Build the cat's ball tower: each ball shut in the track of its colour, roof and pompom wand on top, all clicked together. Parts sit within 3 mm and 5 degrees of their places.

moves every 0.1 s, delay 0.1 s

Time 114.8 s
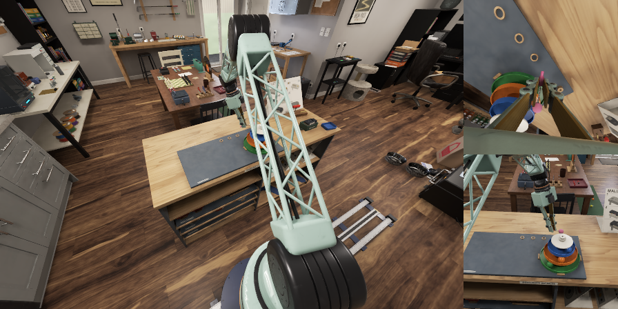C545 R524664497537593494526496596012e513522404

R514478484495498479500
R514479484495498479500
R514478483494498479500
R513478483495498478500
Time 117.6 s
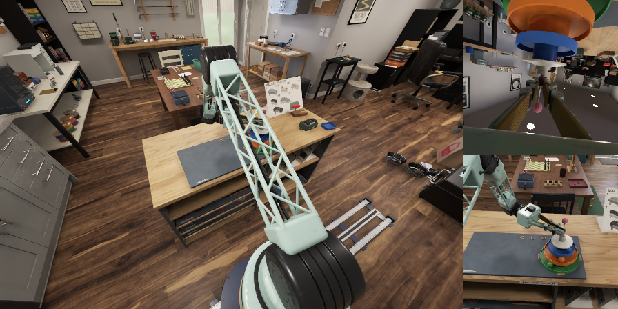C545 R547641470599507492508500600012e489542407

R500506500
hold
R500505500
R500501500
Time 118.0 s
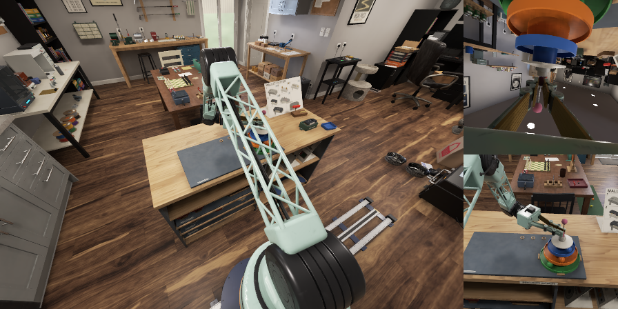C545 R547642470600507493507500600012e489544408

R500499500
R500497500
hold
hold
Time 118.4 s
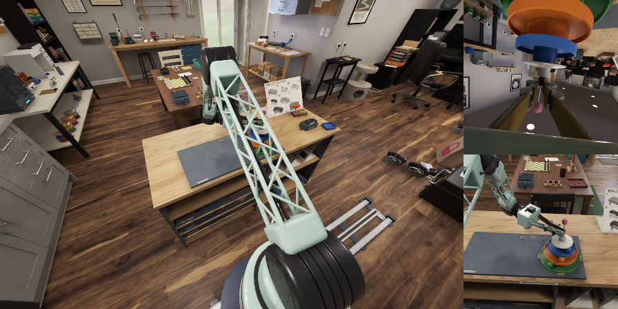C545 R547642469599508493507500600012e489543407

hold
hold
R500500500
R500501500500500500518
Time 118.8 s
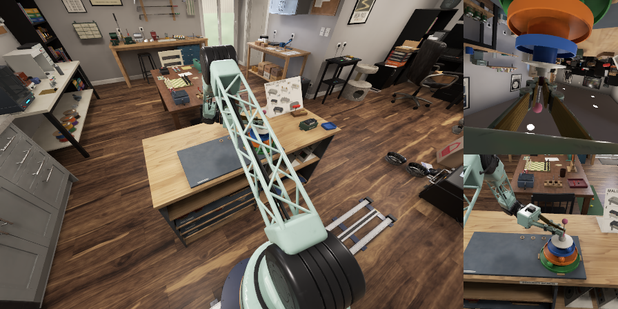C545 R547642470599508493508500600012e489542407

hold
hold
hold
R500501500
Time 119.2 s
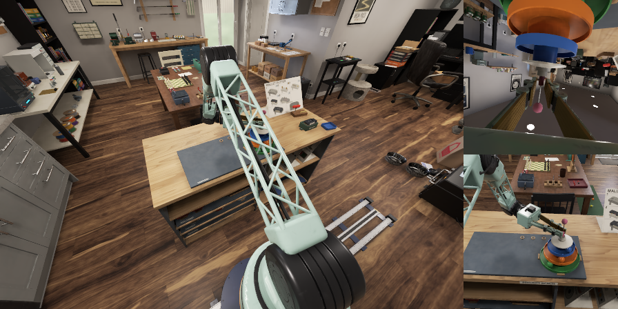C545 R547642470599508493508500600030e489542407

hold
hold
hold
R486499501500500500510
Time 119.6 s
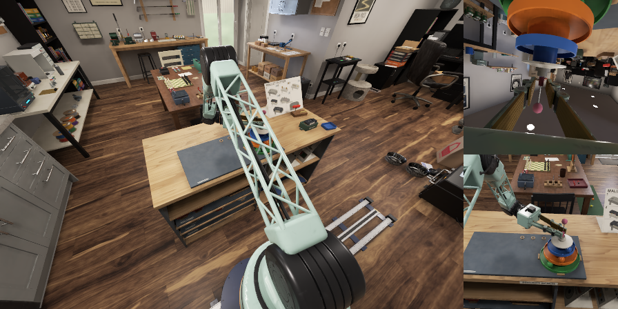C545 R547642470599508493508500600030e489543407

R471496502500500500540
R457491503500500499540
R455485503500500499540
R458482503500500500540
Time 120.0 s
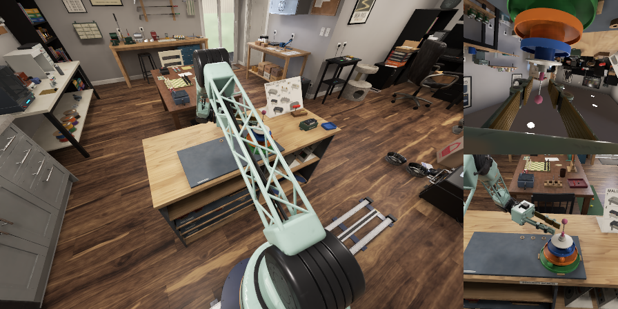C545 R537640470599508492508500600045e483544406

R465481502500500500531
R475484502
R483488501
R492493501
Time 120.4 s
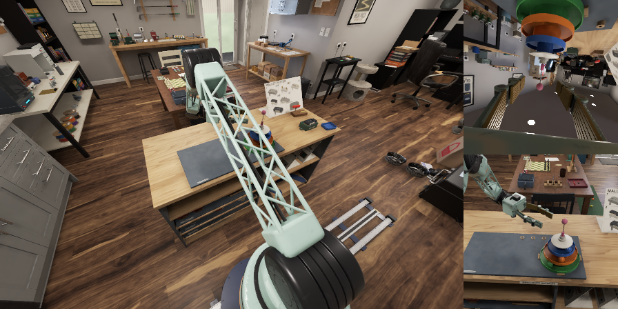C545 R521632471599509492508500600090e475543402

hold
hold
hold
hold
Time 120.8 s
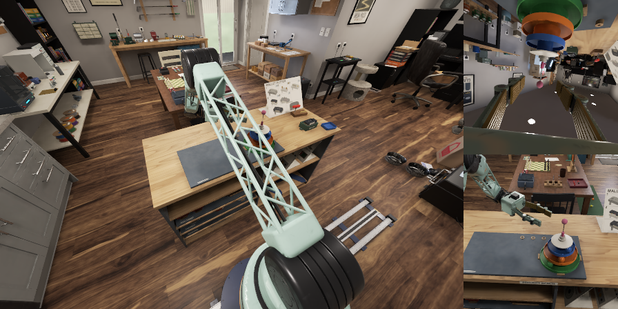C545 R520631472599508492508500600090e474543401

hold
hold
hold
hold
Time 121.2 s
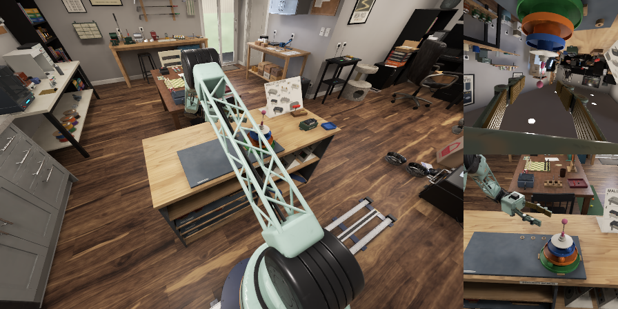C545 R520631472599508492508500600090e474543401

hold
hold
hold
hold
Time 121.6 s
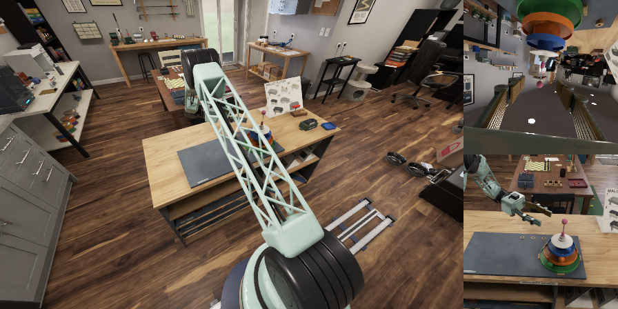C545 R520631472599508492508500600090e474543401

done
